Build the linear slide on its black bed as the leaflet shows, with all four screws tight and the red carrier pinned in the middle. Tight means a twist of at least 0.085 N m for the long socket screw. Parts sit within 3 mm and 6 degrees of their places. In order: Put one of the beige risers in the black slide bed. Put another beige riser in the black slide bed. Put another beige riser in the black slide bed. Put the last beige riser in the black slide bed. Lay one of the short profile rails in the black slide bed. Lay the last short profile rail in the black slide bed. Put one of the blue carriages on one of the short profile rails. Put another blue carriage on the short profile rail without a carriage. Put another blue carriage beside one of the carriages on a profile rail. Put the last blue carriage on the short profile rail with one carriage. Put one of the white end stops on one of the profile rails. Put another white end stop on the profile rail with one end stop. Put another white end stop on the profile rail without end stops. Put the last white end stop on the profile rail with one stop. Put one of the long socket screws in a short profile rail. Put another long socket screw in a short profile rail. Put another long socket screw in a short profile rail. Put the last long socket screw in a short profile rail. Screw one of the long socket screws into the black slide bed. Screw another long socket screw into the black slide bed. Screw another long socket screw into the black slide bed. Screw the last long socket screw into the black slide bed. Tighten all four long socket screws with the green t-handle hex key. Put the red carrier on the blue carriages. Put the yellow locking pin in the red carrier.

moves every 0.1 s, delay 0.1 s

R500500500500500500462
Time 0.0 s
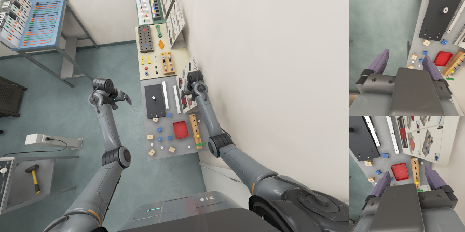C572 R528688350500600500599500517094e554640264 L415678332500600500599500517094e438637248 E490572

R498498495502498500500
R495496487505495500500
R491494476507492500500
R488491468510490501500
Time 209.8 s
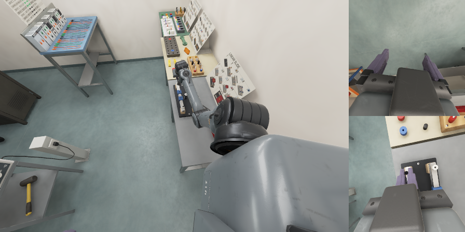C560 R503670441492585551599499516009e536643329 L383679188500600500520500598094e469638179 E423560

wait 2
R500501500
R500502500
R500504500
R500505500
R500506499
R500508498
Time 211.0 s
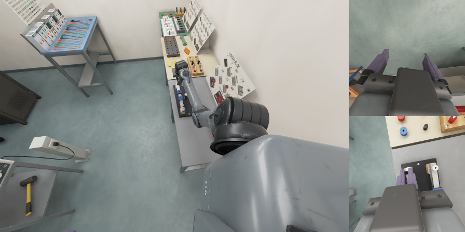C560 R503670442492585552599499516009e536642330 L383679188500600500520500598094e469638179 E423560

hold
hold
R501498499
R500496500
R500495502
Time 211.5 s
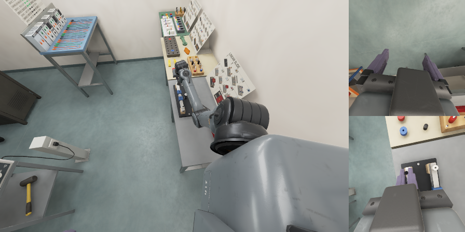C560 R503669441492586551599499516009e536642330 L383679188500600500520500598094e469638179 E423560

R500495503
hold
hold
hold
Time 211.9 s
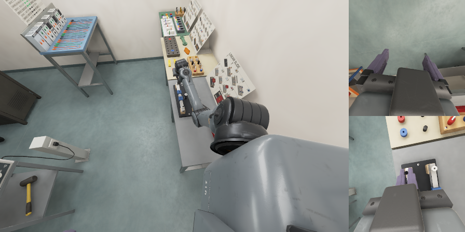C560 R503668442492586551599499516009e536642330 L383679188500600500520500598094e469638179 E423560

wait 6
R500500499502500500500
R500499497505500501500
R500500497505500501500
R500501498503500500500
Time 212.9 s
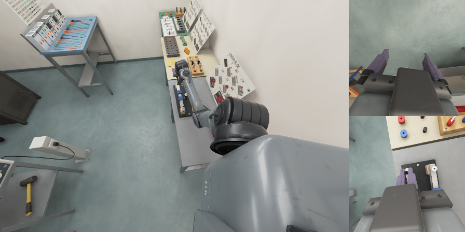C560 R503668441491583555599499516009e538644328 L383679188500600500520500598094e469638179 E423560

R500499500502500500500
hold
hold
hold
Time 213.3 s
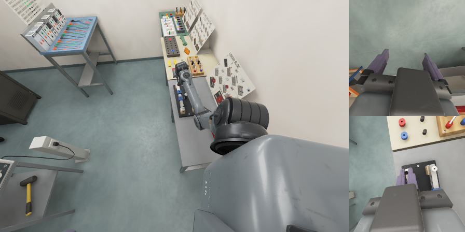C560 R503668441491582557599499516009e538644327 L383679188500600500520500598094e469638179 E423560

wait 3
R500501500
R500503500
R500505500
R499505500
R499504500
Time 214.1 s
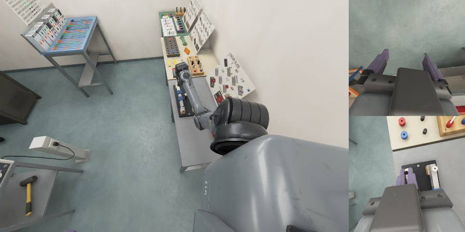C560 R503669441491582557599499516009e539644327 L383679188500600500520500598094e469638179 E423560

R500503500
R500502500
R500502500
R500503500
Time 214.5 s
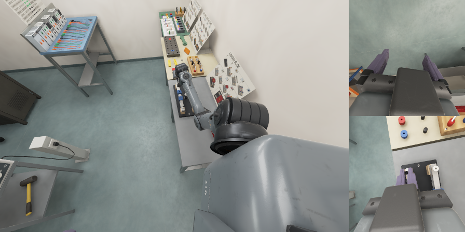C560 R503670441491582557599499516009e539644327 L383679188500600500520500598094e469638179 E423560

R500504500
R500504500
R500504501
R500504501
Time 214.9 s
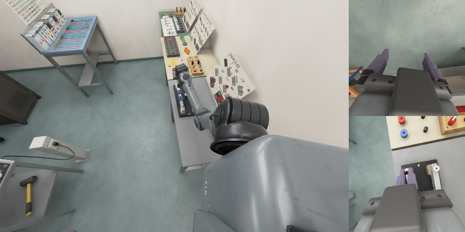C560 R503672441491582557599499516009e539644327 L383679188500600500520500598094e469638179 E423560

R500504500
R500504500
R500504500
hold
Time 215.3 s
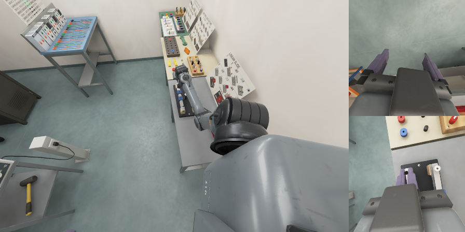C560 R503674441491582557599499516009e539644326 L383679188500600500520500598094e469638179 E423560

R500501500
hold
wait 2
R500505500
R500510500
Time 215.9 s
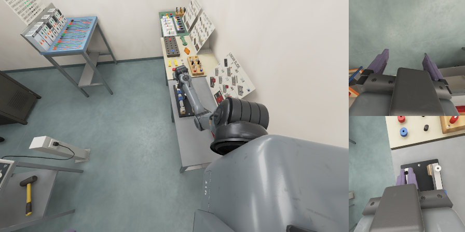C560 R503675441491582557599499516009e539644326 L383679188500600500520500598094e469638179 E423560

R500512500
R500511500
R500511500
R500510500
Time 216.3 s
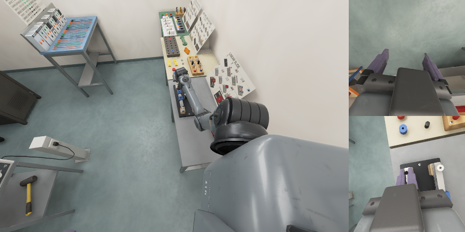C560 R503679441491582557599499516009e539645326 L383679188500600500520500598094e469638179 E423560

R500507500
R500505500
hold
hold
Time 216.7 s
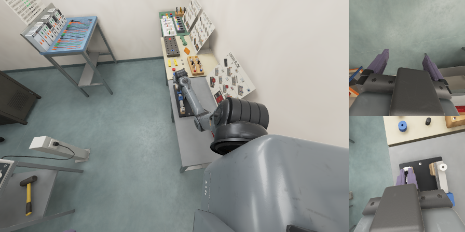C560 R503683441491582557599499516009e539645325 L383679188500600500520500598094e469638179 E423560

hold
R500500500
R500500500500500500515
R500500500500500500513
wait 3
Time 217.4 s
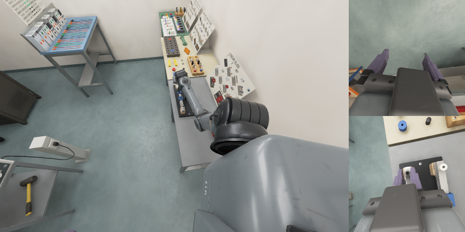C560 R503683441491582557599499516024e539645325 L383679188500600500520500598094e469638179 E423560

hold
hold
hold
R501491500
R503483498500501500505
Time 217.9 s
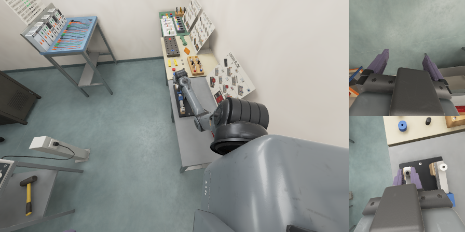C560 R503683441491582557599499516022e539645325 L383679188500600500520500598094e469638179 E423560

R513484491499503500500
R526490481499505500500
R536496473499506500500
R541500470498507500500
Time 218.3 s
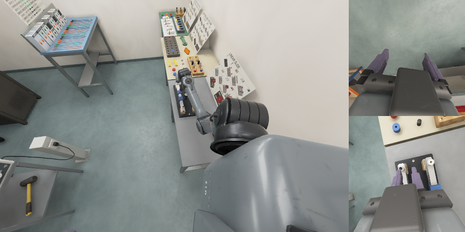C560 R511676436494582557599499511027e542647321 L383679188500600500520500598094e469638179 E423560

R542501470498507500500
R541501471498507500500
R542501470498507500500
R542501469498507500500
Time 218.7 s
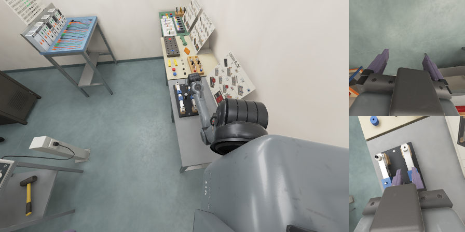C560 R532676421501584554600500499027e548652304 L383679188500600500520500598094e469638179 E423560

R542501470498507500500
R541501470498507500500
R541500470499508500500
R541500470499508500500
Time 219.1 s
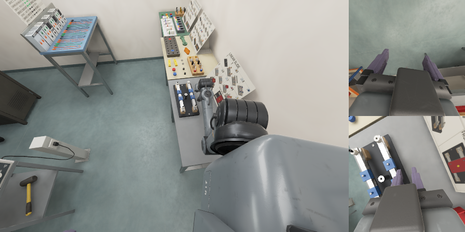C560 R548677409505585552599500489027e547653294 L383679188500600500520500598094e469638179 E423560

R542501470498507500500
R542501470498507500500
R541500470498507500500
R541500470498507500500
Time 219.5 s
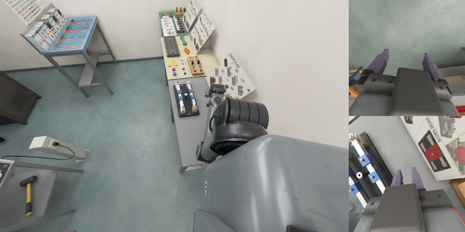C560 R570677394511586549597500477027e536653284 L383679188500600500520500598094e469638179 E423560

R542500470499508500500
R542500470499508500500
R542500470498507500500
R542500471498507500500
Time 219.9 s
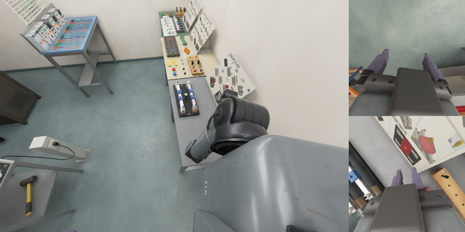C560 R588677381516587546594500467027e523652289 L382679188500600500520500598094e469638179 E423560

R541500471498507500500
R538500472498507500500
R532500477499506500500
R526500483499505500500
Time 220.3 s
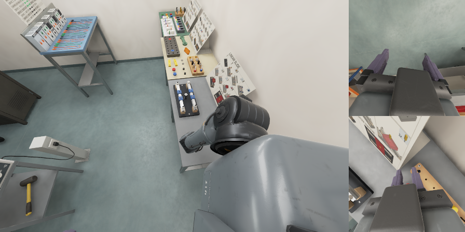C560 R605677369520588542591500458027e519650300 L383679188500600500520500598094e469638179 E423560

R516503490499503500500
R508506495
R503505498
hold
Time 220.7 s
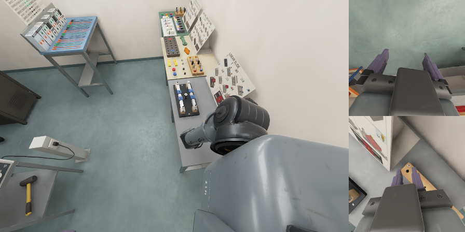C560 R609679366521589541589500455027e520649302 L382679188500600500520500598094e469638179 E423560

hold
hold
hold
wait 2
R500507501
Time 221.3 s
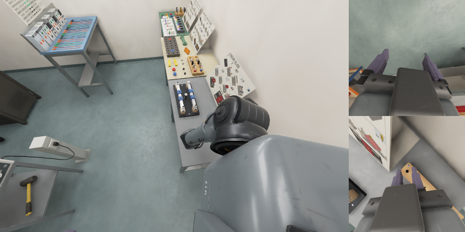C560 R609679366521589541589500455027e520650302 L383679188500600500520500598094e469638179 E423560

R500514501501500501500
R499515500
R499511501
R500508500
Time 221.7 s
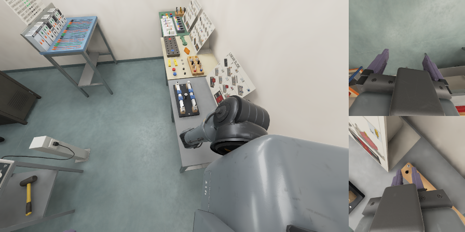C560 R609684366520589542589501455027e519649302 L382679188500600500520500598094e469638179 E423560

R501504500500500499473
hold
R499501500
hold
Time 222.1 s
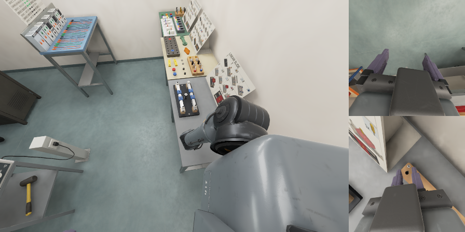C560 R609686366521588542589500455027e519650301 L382679188500600500520500598094e469638179 E423560

hold
hold
hold
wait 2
R500490500
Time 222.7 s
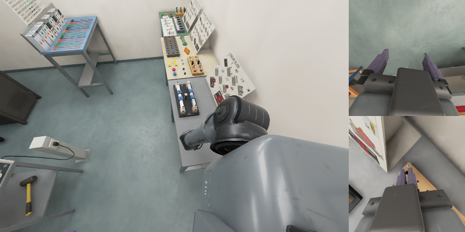C560 R609686366521588542589500455009e519650301 L383679188500600500520500598094e469638179 E423560

R500478500
R500470500
R499467502
R490470511500498501500
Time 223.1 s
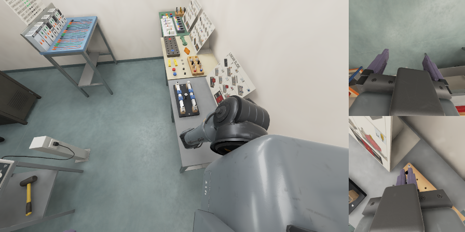C560 R609676366521588542589500455009e520649304 L383679188500600500520500598094e469638179 E423560

R479477522500495501500e505501499
R470483531500493500500e507503493
R464487536500492500500e510504491
R462489539500491500500e512503495
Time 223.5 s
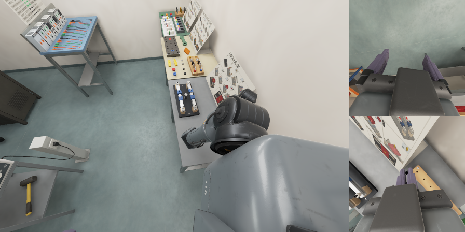C560 R599666377517589543593500462009e524651301 L382679188500600500520500598094e469639179 E423560

R461491540500491500500
R461493540501491500500
R461495540501491501500
R460496541501491501500
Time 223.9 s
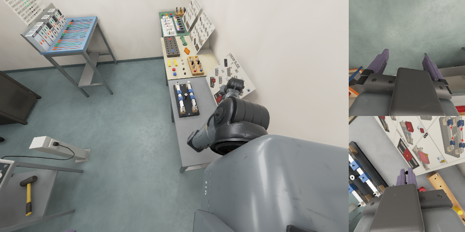C560 R581663393512589544597499475009e532652301 L383679188500600500520500598094e469638179 E423560

R460498542500490501500
R461499541500490500500
R461499540501491500500
R460500540501491501500
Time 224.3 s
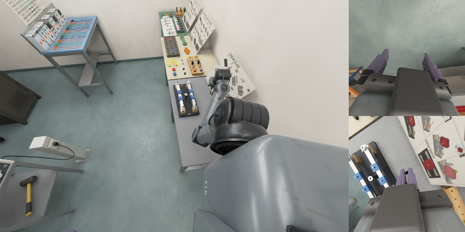C560 R566662409506589545599500487009e536651307 L383679188500600500520500598094e469638179 E423560

R460500541501491501500
R460499541501491500500
R462499540500491500500
R462499539500491501500
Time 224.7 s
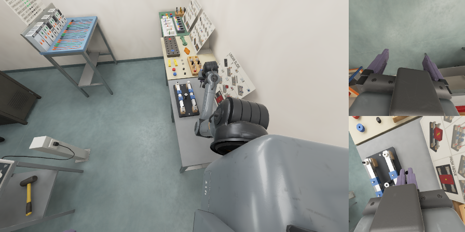C560 R546662428499589546600500502009e539646322 L383679188500600500520500598094e469638179 E423560

R463499538501491501500
R468500533501493500500
R475501526501494500500
R485505516
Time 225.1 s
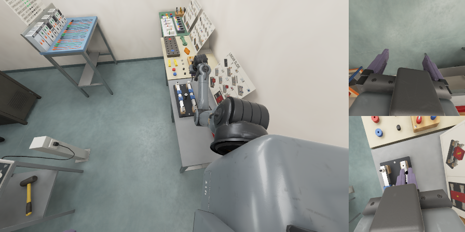C560 R530662443494589545599500514009e538640334 L383679188500600500520500598094e469638179 E423560

R493508507
R499506502
R500502501
hold
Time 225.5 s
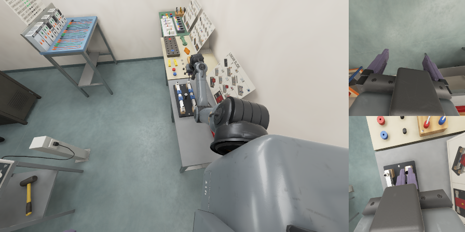C560 R527665446493589546599500516009e538640334 L383679188500600500520500598094e469638179 E423560

hold
hold
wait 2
R500502498
R500505497
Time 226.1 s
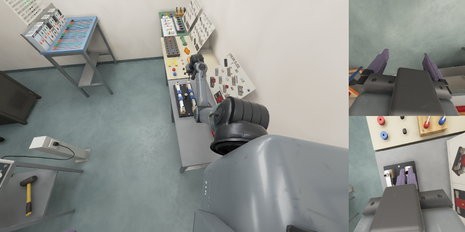C560 R527665446493589546599500516009e538640334 L383679188500600500520500598094e469638179 E423560

R500504497
R500501499
hold
hold
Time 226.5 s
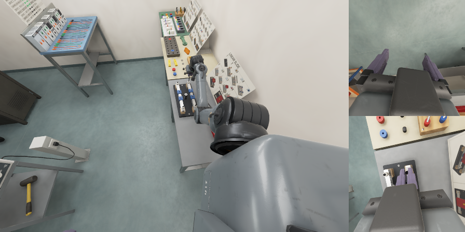C560 R527666445493589546599500516009e538640333 L383679188500600500520500598094e469638179 E423560

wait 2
R500501501
R500502501
R500503500
R500503500
R500504500
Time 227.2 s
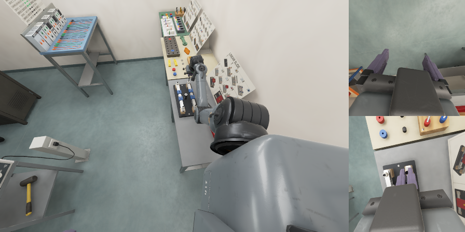C560 R527667445493589546599500516009e538640333 L383679188500600500520500598094e469638179 E423560

R500504500
R500505500
R500506500
R500506500
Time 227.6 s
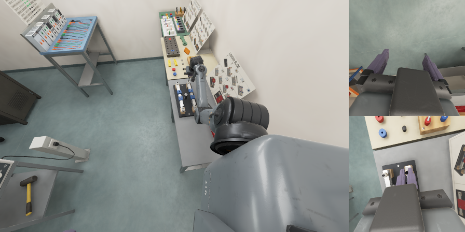C560 R527669445493589546599500516009e539641333 L383679188500600500520500598094e469638179 E423560

R500505500
R500504500
R500503500
hold
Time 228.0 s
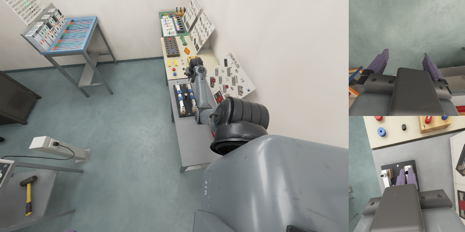C560 R527671446493589546599500516009e539641333 L383679188500600500520500598094e469638179 E423560

hold
R500507499
R500514499
R500517500
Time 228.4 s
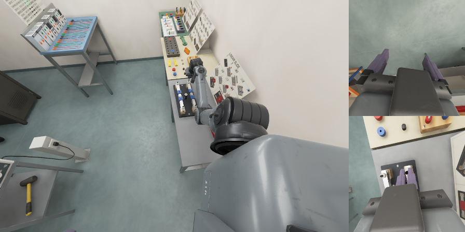C560 R527674445493589546599500516009e540641332 L383679188500600500520500598094e469638179 E423560

R500516501
R500515500
R500514499
R500511500
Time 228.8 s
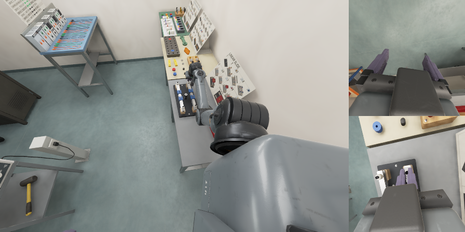C560 R527680445493589546599500516009e541642331 L383679188500600500520500598094e469638179 E423560

R500506501
R500502501
hold
hold
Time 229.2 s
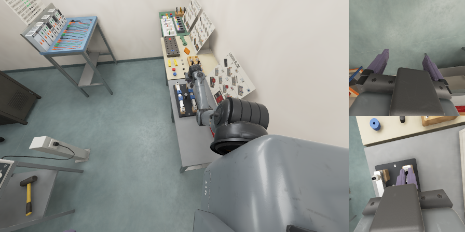C560 R527684445493589546599500516009e541642331 L383679188500600500520500598094e469638179 E423560

R500500500500500500514
hold
hold
hold
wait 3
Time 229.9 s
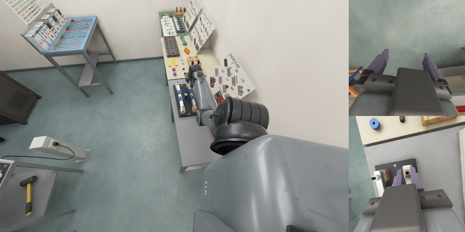C560 R527683445493589546599500516023e541642331 L382679188500600500520500598094e469638179 E423560

hold
R500493500
R500487500499497499496
R500490500498483492500
R500496500496468485500
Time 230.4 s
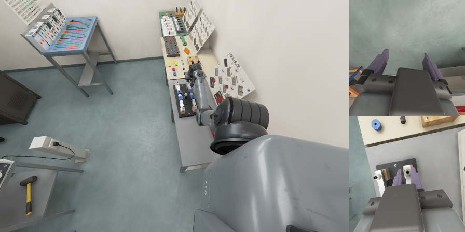C560 R527680445492589545598498521023e541641333 L382679188500600500520500598094e469638179 E423560

R501500500494459481506
R500500500493455481500
R500500500493454482500
R500501500493453484500
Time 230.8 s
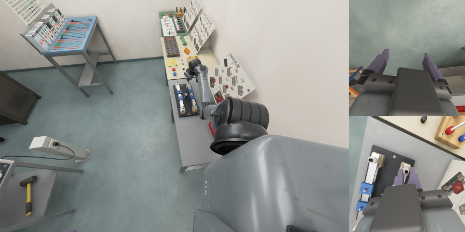C560 R527680445494594532562478575019e545634343 L383679188500600500520500598094e469638179 E423560

R500501500493452486500
R500500500493452487500
R500500500493452489500
R500500499492452491500
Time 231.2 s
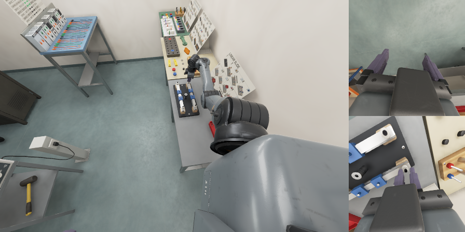C560 R527680445497598519489481598019e547621355 L383679188500600500520500598094e469638179 E423560

R500500499492453492500
R501500500492455494500
R501499500493462496500
R501499500494470498500
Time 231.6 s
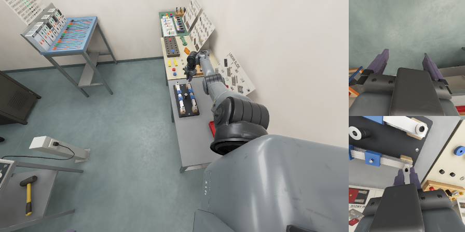C560 R527681445499600507432494573019e546608363 L383679188500600500520500598094e469638179 E423560

R500501499496478499500
R500500500498486499500
R500500500
R500500500500499500500
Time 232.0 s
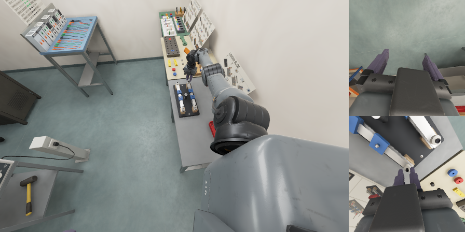C560 R528680445500600500410500545019e543599367 L383679188500600500520500598094e469638179 E423560

hold
hold
hold
hold
R500505500
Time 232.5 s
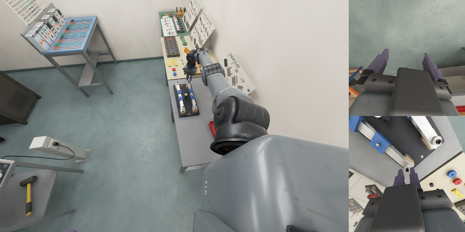C560 R528680445500600500410500544019e543599367 L383679188500600500520500598094e469638179 E423560

R500510501
R499509500
R499505501500500500481
R500503501
